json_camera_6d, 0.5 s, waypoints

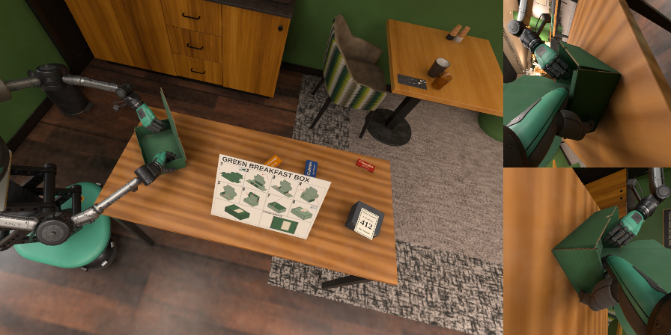R -361 -4 1154, 48 19 86, -47 -77 44, 32, tips 15 32 124, 21 82 126, 4 76 126, -13 71 122, -28 60 110. L -450 -199 1249, 49 24 84, -28 -87 41, 3, tips 15 -39 124, 20 -58 124, 3 -56 124, -13 -56 119, -28 -58 108. Base. Camera 1065, 9 -48 -87
{"right": {"position": [-0.361, -0.004, 1.154], "rotation": [-0.743, 0.611, 0.274, -0.470, -0.768, 0.436], "gripper": 0.032, "thumb": [0.015, 0.032, 0.124], "index": [0.021, 0.082, 0.126], "middle": [0.004, 0.076, 0.126], "ring": [-0.013, 0.071, 0.122], "little": [-0.028, 0.060, 0.110]}, "left": {"position": [-0.450, -0.199, 1.249], "rotation": [-0.823, 0.439, 0.360, -0.281, -0.866, 0.414], "gripper": 0.003, "thumb": [0.015, -0.039, 0.124], "index": [0.020, -0.058, 0.124], "middle": [0.003, -0.056, 0.124], "ring": [-0.013, -0.056, 0.119], "little": [-0.028, -0.058, 0.108]}, "base": [0.000, 0.000, 0.000]}

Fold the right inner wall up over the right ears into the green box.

{"right": {"position": [-0.358, 0.001, 1.155], "rotation": [-0.728, 0.627, 0.277, -0.490, -0.759, 0.429], "gripper": 0.006, "thumb": [0.017, 0.052, 0.117], "index": [0.021, 0.066, 0.123], "middle": [0.004, 0.066, 0.123], "ring": [-0.013, 0.069, 0.121], "little": [-0.027, 0.073, 0.110]}, "left": {"position": [-0.452, -0.194, 1.259], "rotation": [-0.831, 0.433, 0.348, -0.281, -0.868, 0.410], "gripper": 0.000, "thumb": [0.020, -0.063, 0.113], "index": [0.020, -0.049, 0.120], "middle": [0.005, -0.044, 0.118], "ring": [-0.013, -0.057, 0.119], "little": [-0.027, -0.059, 0.108]}, "base": [0.000, 0.000, -0.001]}
